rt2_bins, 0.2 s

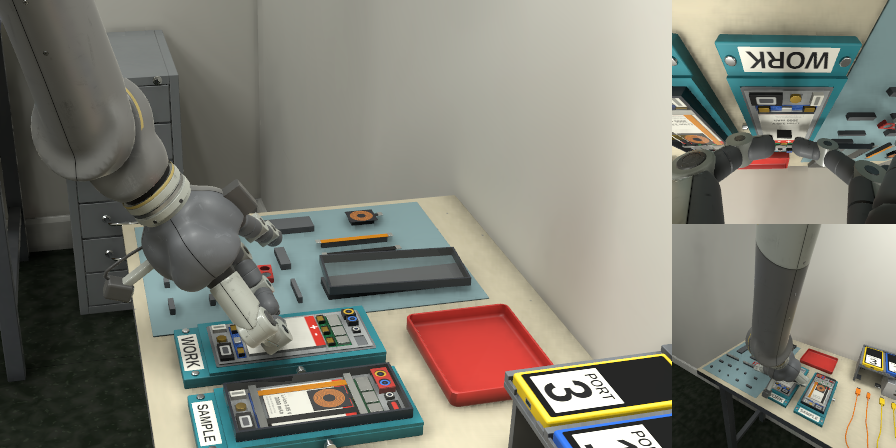R 467 -327 36, 58 -8 -81, 21 98 5, 18, tips 0 -22 158, 30 124 157, 0 19 160, -30 125 157. Base. Camera 130 -1182 590, 38 81 -44, 91 -42 1

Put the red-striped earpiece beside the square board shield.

0 128 128 128 134 156 127 225 128 128 128 128 128 128 128 128 128 128 128 128 128 128 128
